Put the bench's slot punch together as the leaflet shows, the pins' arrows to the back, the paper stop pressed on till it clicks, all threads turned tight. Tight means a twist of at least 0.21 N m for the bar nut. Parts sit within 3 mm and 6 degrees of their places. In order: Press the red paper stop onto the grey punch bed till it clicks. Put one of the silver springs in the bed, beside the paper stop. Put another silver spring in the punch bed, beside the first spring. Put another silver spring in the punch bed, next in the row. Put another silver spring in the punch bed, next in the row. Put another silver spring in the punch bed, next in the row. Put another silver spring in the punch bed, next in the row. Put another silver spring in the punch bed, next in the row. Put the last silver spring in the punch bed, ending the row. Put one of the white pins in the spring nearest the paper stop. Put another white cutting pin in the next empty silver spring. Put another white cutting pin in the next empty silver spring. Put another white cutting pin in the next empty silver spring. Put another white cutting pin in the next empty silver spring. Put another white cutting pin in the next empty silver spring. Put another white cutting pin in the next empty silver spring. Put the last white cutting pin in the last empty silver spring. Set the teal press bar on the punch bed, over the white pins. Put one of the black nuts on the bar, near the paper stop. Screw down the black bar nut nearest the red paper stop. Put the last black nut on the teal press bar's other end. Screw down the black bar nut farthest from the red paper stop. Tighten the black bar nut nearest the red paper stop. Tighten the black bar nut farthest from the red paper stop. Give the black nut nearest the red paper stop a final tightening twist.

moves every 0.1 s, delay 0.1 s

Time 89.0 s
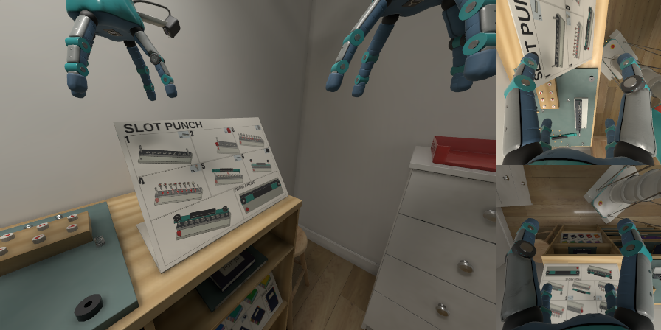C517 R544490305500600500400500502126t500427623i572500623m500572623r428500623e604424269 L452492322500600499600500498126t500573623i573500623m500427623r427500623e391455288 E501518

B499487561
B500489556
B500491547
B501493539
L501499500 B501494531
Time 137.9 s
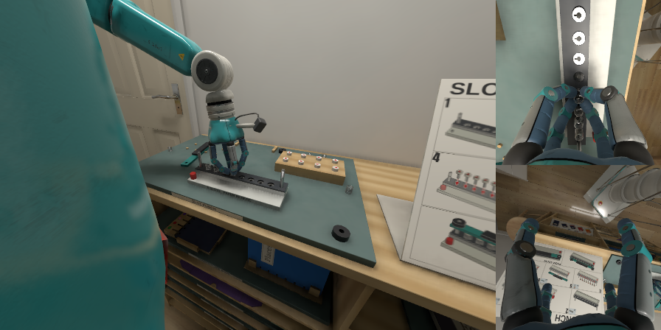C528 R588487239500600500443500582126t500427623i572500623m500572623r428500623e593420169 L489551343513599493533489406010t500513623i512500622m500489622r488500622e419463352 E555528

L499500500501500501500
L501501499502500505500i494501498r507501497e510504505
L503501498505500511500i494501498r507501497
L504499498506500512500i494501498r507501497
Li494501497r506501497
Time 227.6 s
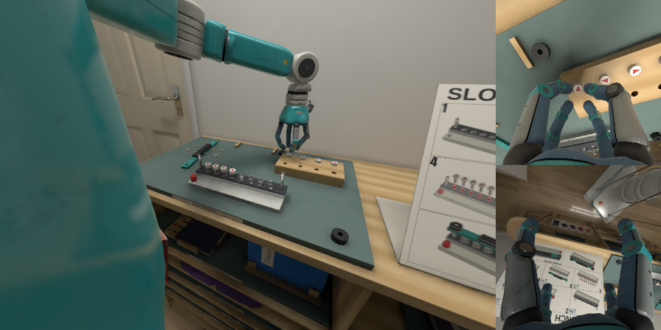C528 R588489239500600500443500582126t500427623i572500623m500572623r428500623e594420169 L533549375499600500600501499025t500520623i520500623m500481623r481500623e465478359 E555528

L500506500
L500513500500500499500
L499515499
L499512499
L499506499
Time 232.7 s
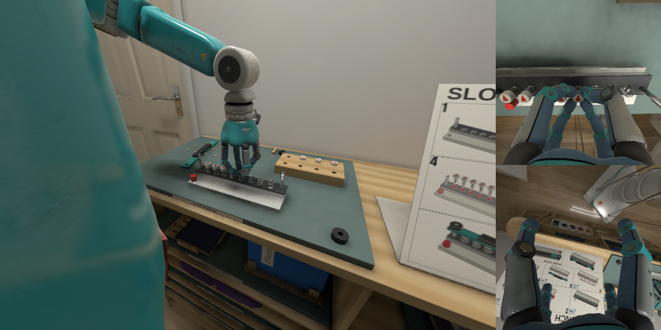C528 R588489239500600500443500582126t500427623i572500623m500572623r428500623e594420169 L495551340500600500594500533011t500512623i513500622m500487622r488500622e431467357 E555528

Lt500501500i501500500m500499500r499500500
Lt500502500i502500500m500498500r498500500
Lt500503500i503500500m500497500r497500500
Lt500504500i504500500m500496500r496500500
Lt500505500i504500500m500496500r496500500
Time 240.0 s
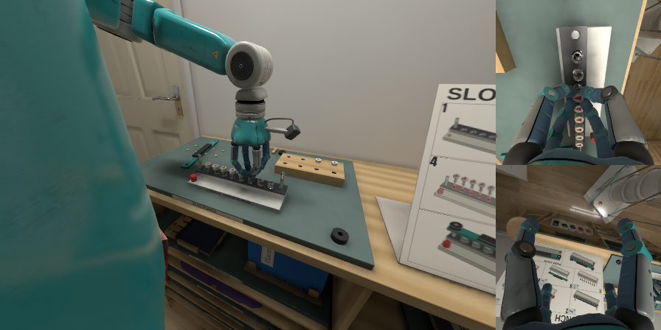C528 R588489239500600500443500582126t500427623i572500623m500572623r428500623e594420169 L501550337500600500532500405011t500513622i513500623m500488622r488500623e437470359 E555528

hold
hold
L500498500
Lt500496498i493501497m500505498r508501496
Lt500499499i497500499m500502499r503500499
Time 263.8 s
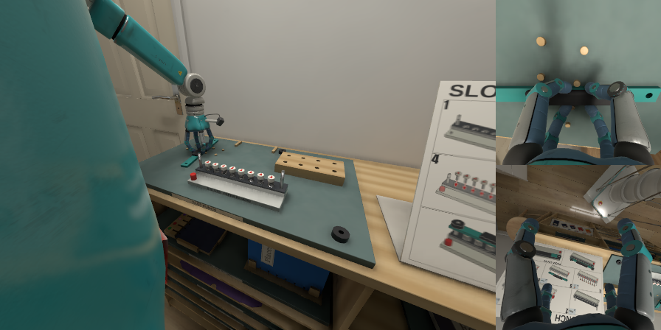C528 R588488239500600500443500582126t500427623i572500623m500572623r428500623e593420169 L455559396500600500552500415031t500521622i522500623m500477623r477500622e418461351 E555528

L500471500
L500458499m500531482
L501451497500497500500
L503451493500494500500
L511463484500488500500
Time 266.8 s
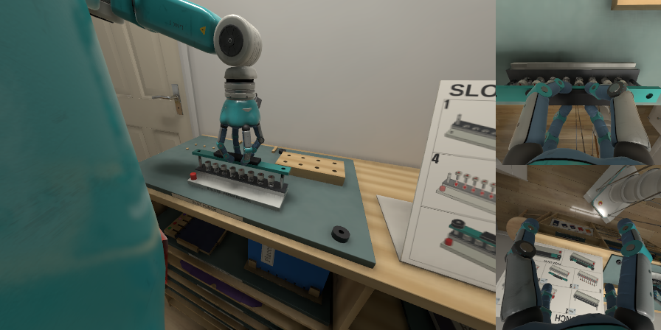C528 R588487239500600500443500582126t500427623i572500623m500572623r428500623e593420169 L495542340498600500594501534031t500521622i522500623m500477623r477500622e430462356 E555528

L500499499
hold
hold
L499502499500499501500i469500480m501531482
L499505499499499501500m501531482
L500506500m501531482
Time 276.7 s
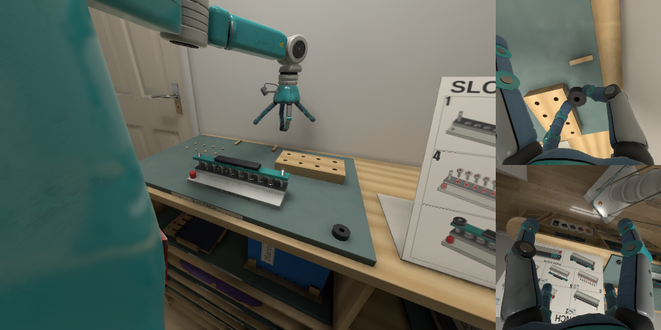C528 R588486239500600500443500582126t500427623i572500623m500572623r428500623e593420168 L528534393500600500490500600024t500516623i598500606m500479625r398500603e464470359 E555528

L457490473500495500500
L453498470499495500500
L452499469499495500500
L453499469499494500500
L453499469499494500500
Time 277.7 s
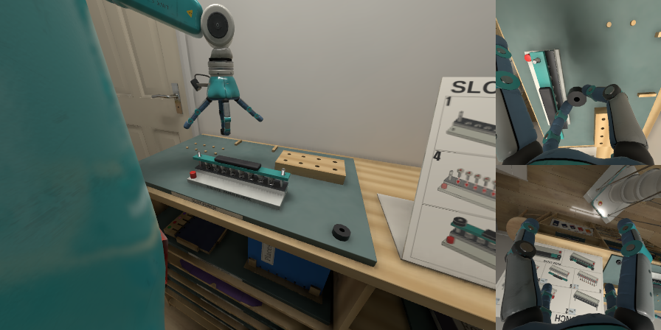C528 R588486239500600500443500582126t500427623i572500623m500572623r428500623e593420168 L479531361500600500470500595024t500516623i598500606m500479625r398500603e413450346 E555528

L458505473499496500500
L472514482
L488521492
L497516498
hold
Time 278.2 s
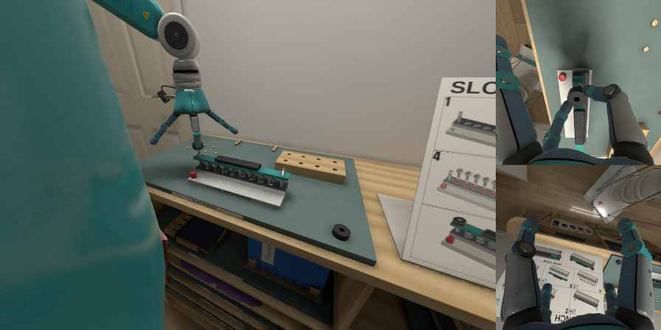C528 R588486239500600500443500582126t500427623i572500623m500572623r428500623e593420168 L466539353500600499467500594024t500516623i598500606m500479625r398500603e407445340 E555528

hold
hold
L500500502
L500502503
hold
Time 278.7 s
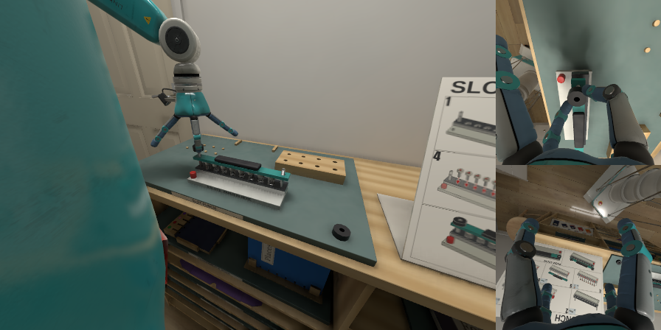C528 R588486239500600500443500582126t500427623i572500623m500572623r428500623e593420168 L466539354500600499467500594024t500516623i598500606m500479625r398500603e407446340 E555528

hold
hold
L500499500
L500500500
L500502500
L499503500
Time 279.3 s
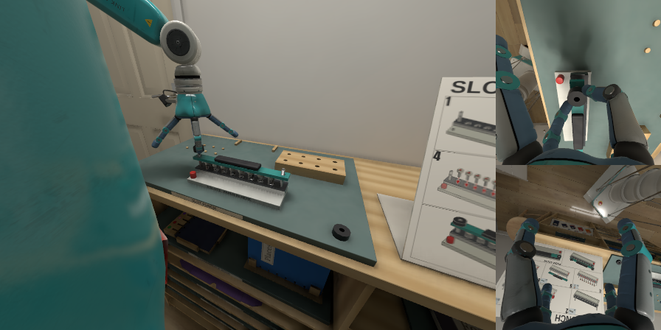C528 R588486239500600500443500582126t500427623i572500623m500572623r428500623e593420168 L466540354500600499467500594024t500516623i598500606m500479625r398500603e408446341 E555528

L499503500
L499503500
L500503500
L500502500
L500501500
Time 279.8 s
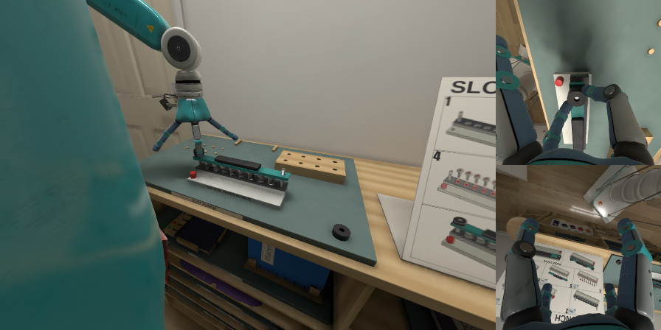C528 R588486239500600500443500582126t500427623i572500623m500572623r428500623e593420168 L466542354500600499467500594024t500516623i598500606m500479625r398500603e408447341 E555528

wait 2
Lt500503499m500498500
hold
Lt500503499m500498500
Lt500504499m500498499
Lt500505500m500497500
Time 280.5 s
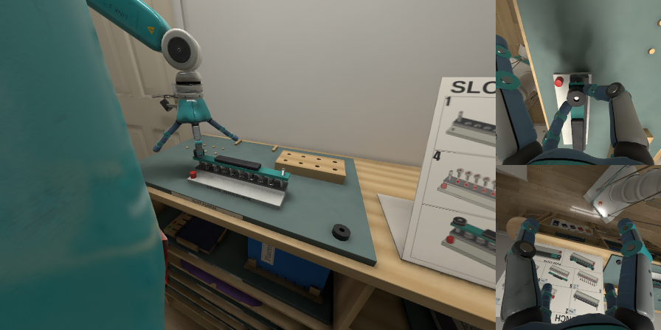C528 R588486239500600500443500582126t500427623i572500623m500572623r428500623e593420168 L466542354500600499467500594029t500519622i598500606m500477625r398500603e409447342 E555528

Lt500506501
Lt500506502m500497500
Lt500505501
Lm500498500
Lm500498499
Lm500498499
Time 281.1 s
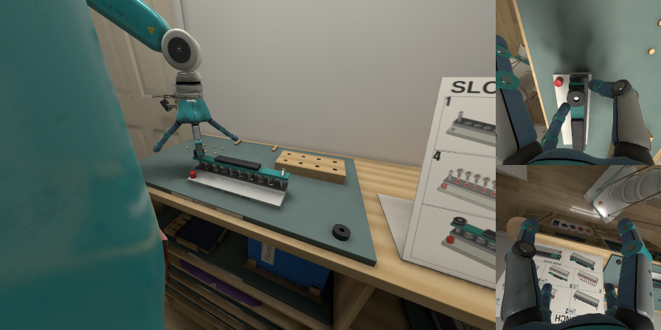C528 R588486239500600500443500582126t500427623i572500623m500572623r428500623e593420168 L466542354500600499467500594042t500528623i598500606m500472624r398500603e409447342 E555528

hold
L499499499500497500500r503500503
L499498499500484500500
L500498499500471500500r503500503
L500499499500464500500
L500499499499462500500
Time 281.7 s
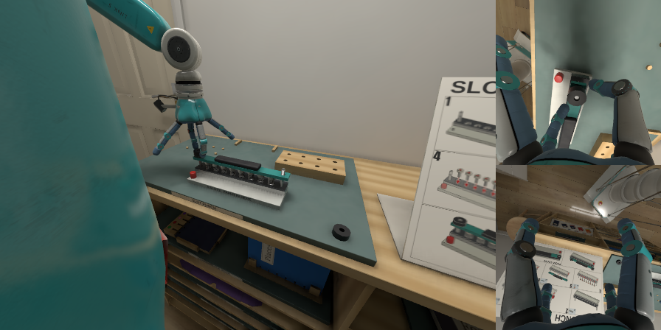C528 R588486239500600500443500582126t500427623i572500623m500572623r428500623e593420168 L467542354500600500441500581043t500528623i598500606m500471623r401500606e408447341 E555528

L499499499499462500500
L499499499500462500500
L500499499500462500500
L500499499500465499500
L500499499500479500500
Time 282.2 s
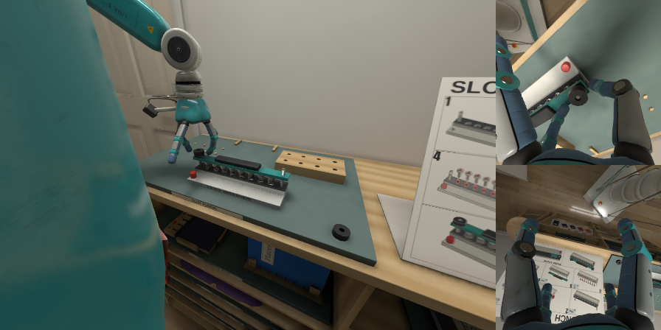C528 R588486239500600500443500582126t500427623i572500623m500572623r428500623e593420168 L467542353500600499402500518043t500528623i598500606m500471623r401500606e409447341 E555528

L500499499500493500500
hold
L499499500
L499499500500500500500t500498501i498500502m500502500r503500502
Li487500511r514500511
Li481500513r519500513
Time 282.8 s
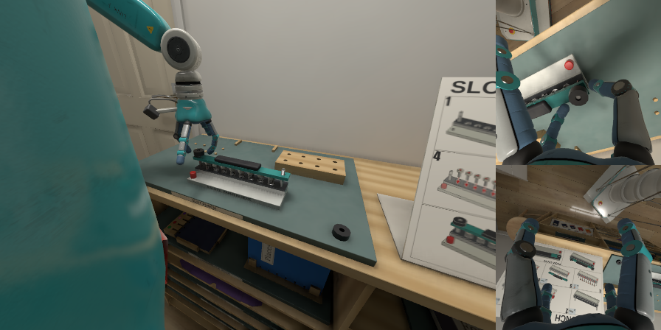C528 R588486239500600500443500582126t500427623i572500623m500572623r428500623e593420168 L467542353500600499401500511041t500527623i596500609m500472623r405500609e409447342 E555528

Li481500513r519500512
Li480500511r520500510
Li479500508r521500508
Li479500508r521500507
Li478500506r522500505
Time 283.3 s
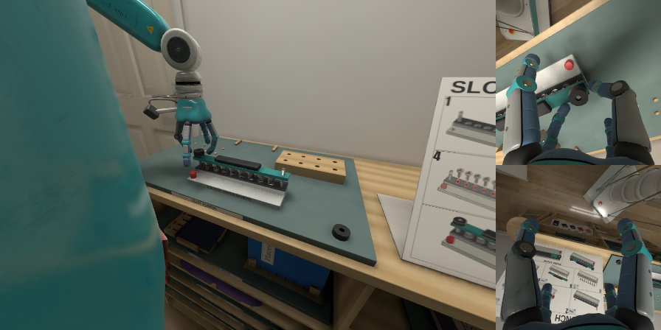C528 R588486239500600500443500582126t500427623i572500623m500572623r428500623e593420168 L467542353500600499401500511040t500526624i565500626m500473623r435500625e409447342 E555528

Li478500504r522500503
Li483500502r522500502
Li488500500r517500500
Li492500499r513500499
Li493500499r508500498
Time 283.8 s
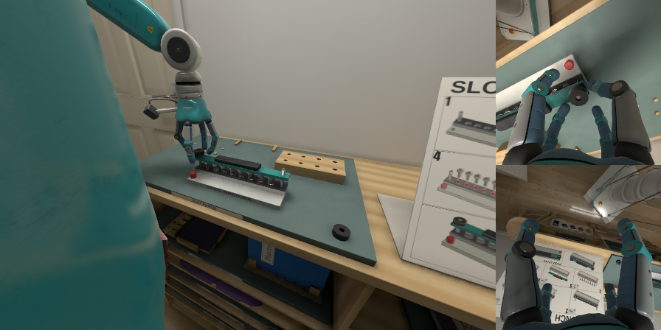C528 R588486239500600500443500582126t500427623i572500623m500572623r428500623e593420168 L467542353500600499401500511040t500526624i543500630m500473623r462500628e409447342 E555528

Li493500498r506500497
Li494500498r505500497
Li494500498r505500497
Li494500498r504500498
Li494500497
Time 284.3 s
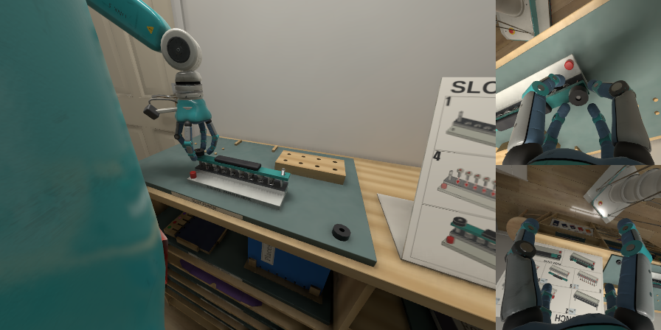C528 R588486239500600500443500582126t500427623i572500623m500572623r428500623e593420168 L467542353500600499401500511040t500526624i532500627m500473623r472500624e409447342 E555528

Li495500497
hold
Li498500499
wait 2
L499499499500501500500t500496500i496500500m500503500r504500500
L499499499500503500500t500494500i494500500m500506500r506500500
L499499500500506501500t500494500i494500500r506500500
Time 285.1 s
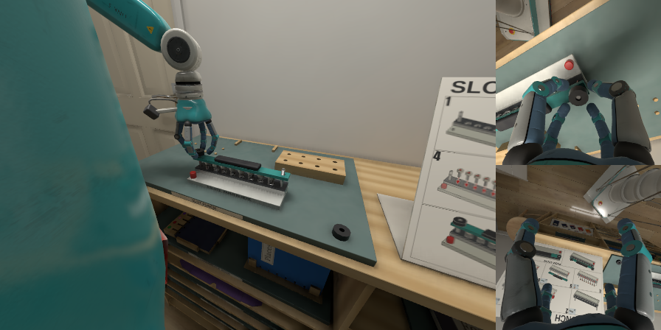C528 R588486239500600500443500582126t500427623i572500623m500572623r428500623e593420168 L466542353500600499401500512037t500524624i525500624m500474623r475500624e409447341 E555528

L499498500500511501500t500494499i493500499m500506499r506500499
L500499500500527500500t500495499i494500499m500506499r506500499
L500499499501545500500t500497499i496500499m500503499r503500499
L500499500501554500500t500494497i491500496m500508497r509500496
L500499500500555501500t500489495i485500493m500514494r514500493
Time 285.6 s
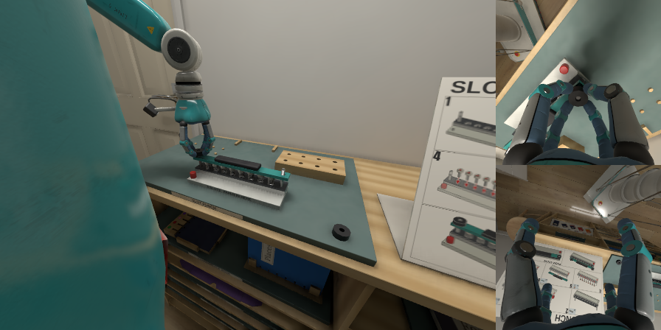C528 R588486239500600500443500582126t500427623i572500623m500572623r428500623e593420168 L466542353499600500419499559025t500519623i519500624m500480623r480500623e409447342 E555528

L500499500500556501500t500490495i486500493m500513494
L500498499501556500500
L500498499501555500500r512500495
L500498500501556500500
L500498500500556500500
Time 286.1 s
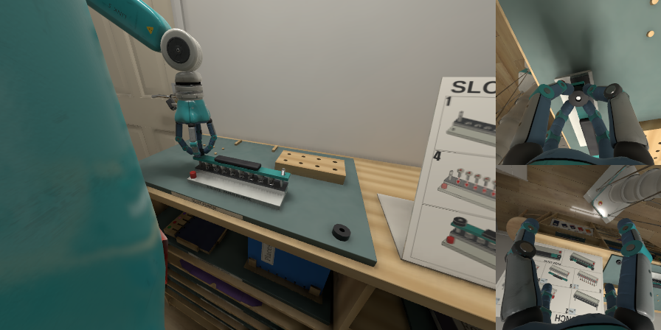C528 R588486239500600500443500582126t500427623i572500623m500572623r428500623e593420168 L466543353499600501508499600022t500518623i518500623m500482622r482500622e409447342 E555528

L499498499500556500500
L499498499501556500500
L500498499501556500500
L499498500501556501500
L499498500500556500500
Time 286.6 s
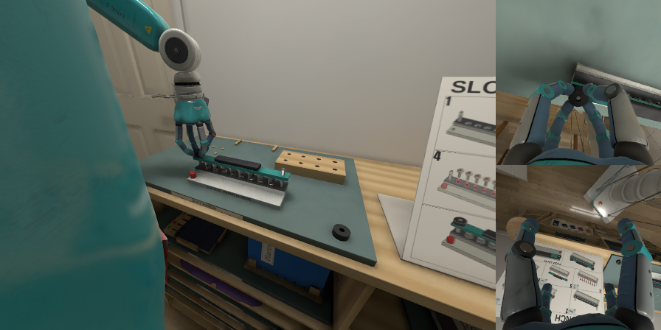C528 R588486239500600500443500582126t500427623i572500623m500572623r428500623e593420168 L466543353500600501590499544022t500518623i518500623m500482622r482500623e409446341 E555528

L499498500500556500500
L499498500501556500500
L499498500501556500500
L499498500501555500500t500490495i485501493m500513493r514501493
L499499500501556501500t500488494i483501491m500515492r516501492
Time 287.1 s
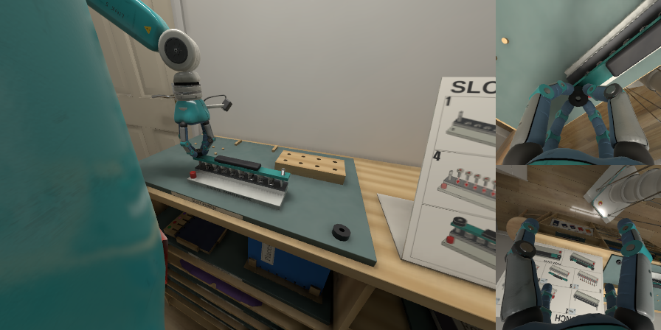C528 R588486239500600500443500582126t500427623i572500623m500572623r428500623e593420168 L466543353501600500583499445022t500518623i518500623m500482622r482500623e409446341 E555528

L499498500501556501500t500487493i482501490m500517491r518501490
L499498500500557500500i482501490r518501491
L499498500500555500500i482501490r517501491
L499498500501556500500i482501490r517501491
L500498500501556500500e499505501
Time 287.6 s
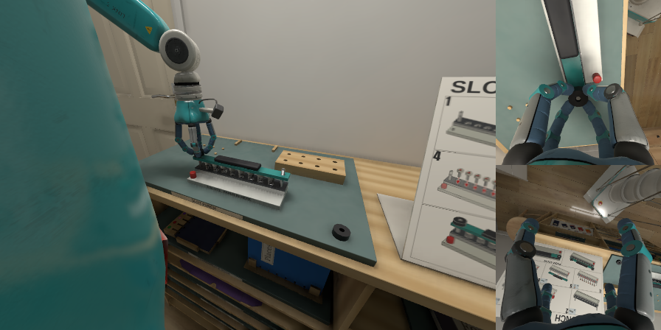C528 R588486239500600500443500582126t500427623i572500623m500572623r428500623e593420168 L466543353501600499496499400022t500517622i518500623m500482622r482500622e409446341 E555528

L500498500501556501500
L500498500501557501500
L500498500500556500500t500489495i484501492m500515493r515501493
L500498500500552500500t500490496i486501493m500513494r513501494
L500498500500533500500t500491496i488501494m500511495r511501495
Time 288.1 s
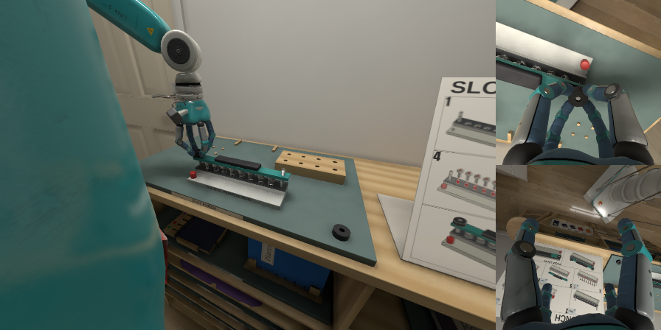C528 R588486239500600500443500582126t500427623i572500623m500572623r428500623e593420168 L466543353500600499412499452022t500517623i517500623m500482622r482500622e409447342 E555528

Li488501494r512501495
L500498500500502500500i487501494r512501495
Li487501494r512501495
Li486501493m500512494r513501494
Lt500493497i490501496m500509496r509501496
L500498500500497500500t500498499i497500499m500503499r503500499
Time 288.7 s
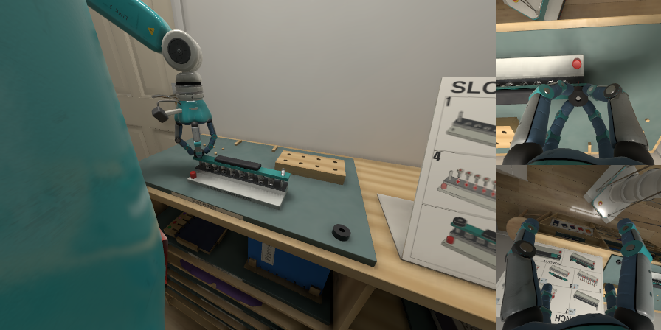C528 R588486239500600500443500582126t500427623i572500623m500572623r428500623e593420168 L466543353499600499405499470022t500518623i518500623m500482622r482500623e409447342 E555528

L500498500500491500500t500501500i501500500m500499500r499500500
L500498500500473500500t500502500i502500500m500498500r498500500
L499497499500454499500t500503500i503500500m500497500r497500500
L499497499500446499500t500504500i504500500m500495500r495500500
L500497499499445500500t500505500i505500500
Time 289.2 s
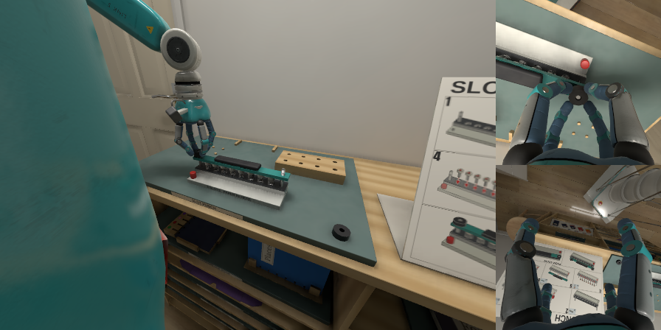C528 R588486239500600500443500582126t500427623i572500623m500572623r428500623e593420168 L466542353501600499437500422029t500522623i521500623m500479623r479500623e408447341 E555528

L500498499499444500500r496500500
L499499500500444500500m500498500
L499499500500444499500
L499499499500444499500
L499499499499444500500
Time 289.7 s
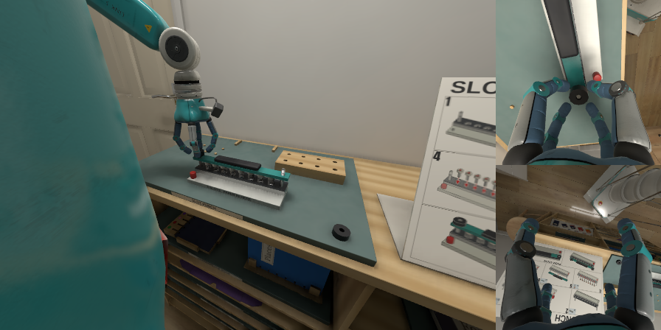C528 R588486239500600500443500582126t500427623i572500623m500572623r428500623e593420168 L466542353501600500535500406036t500525623i525500623m500476623r475500623e408446341 E555528

L500499500499444500500
L500499500500444499500
L500499499500444499500
L499498499500443500500
L499499500499443500500
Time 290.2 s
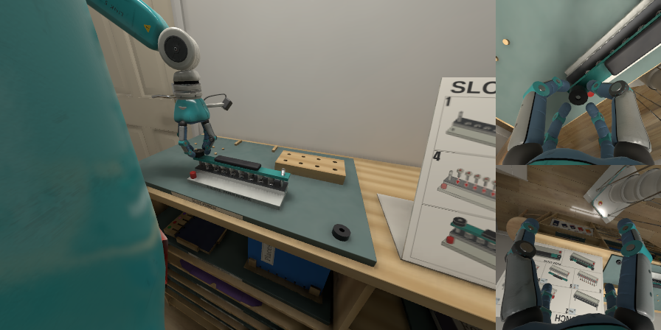C528 R588486239500600500443500582126t500427623i572500623m500572623r428500623e593420169 L466542353501600501598500482036t500525623i525500623m500475623r475500623e409446341 E555528

L500499500499444499500
L500499500500444499500
L500498499500444500500
L500499499499444500500
L499499500499444500500
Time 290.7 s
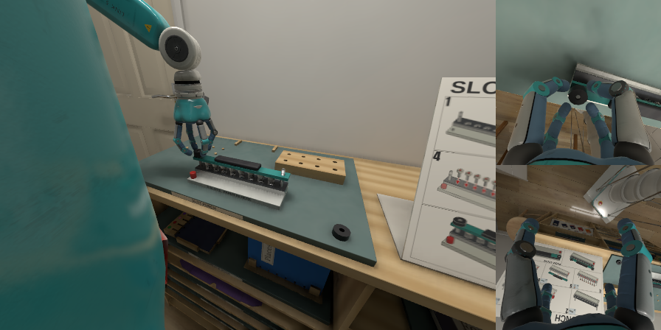C528 R588486239500600500443500582126t500427623i572500623m500572623r428500623e593420169 L467542353500600501565499576036t500525623i525500623m500475623r475500623e409446341 E555528

L499499500500445500500
L500499499500444500500
L500499499500444499500e497504500
L500499500500444499500
L500498500500444499500
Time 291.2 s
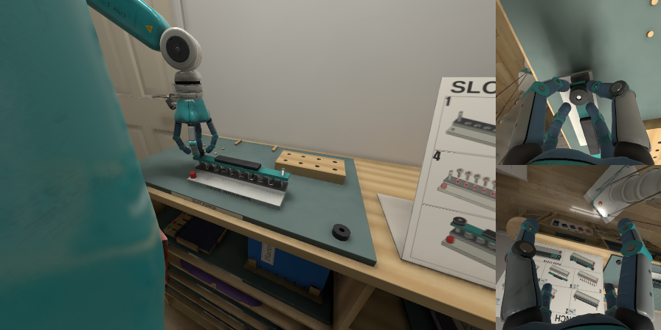C528 R588486239500600500443500582126t500427623i572500623m500572623r428500623e593420168 L467542353499600501468499595036t500525623i525500623m500475623r475500623e408447341 E555528

L498500500499444500500
L499500500499444500500
L500501500499444500500
L500501499499448500500
L500500499500467500500
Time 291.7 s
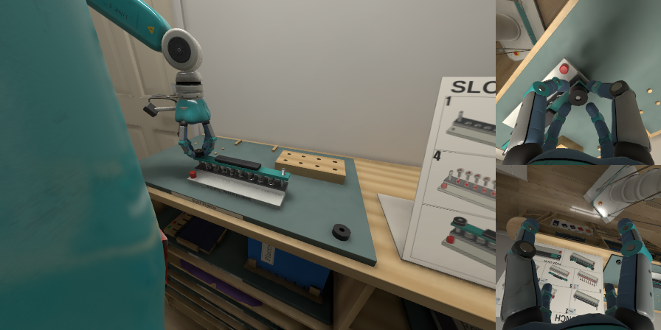C528 R588486239500600500443500582126t500427623i572500623m500572623r428500623e593420168 L466543353499600499402499522036t500525623i525500623m500475623r475500623e409447342 E555528

hold
L499498500500498499500
hold
L500499500500500500500
hold
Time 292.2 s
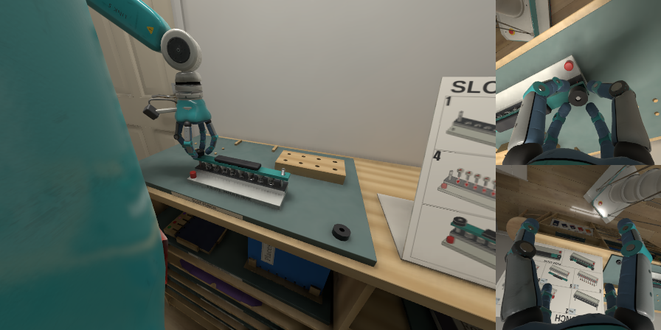C528 R588486239500600500443500582126t500427623i572500623m500572623r428500623e593420168 L466543353499600499401499511036t500525623i525500623m500475623r475500623e409447342 E555528

L500499500
Lt500496500i496500500m500503500r503500500
L499498500500502500500t500495500i495500500r504500500
L500499500500503500500t500495500i495500500m500504500r504500500
L500499500501505500500t500495500i495500500m500504500r504500500
L500499500501511500500t500496500i495500500r504500500
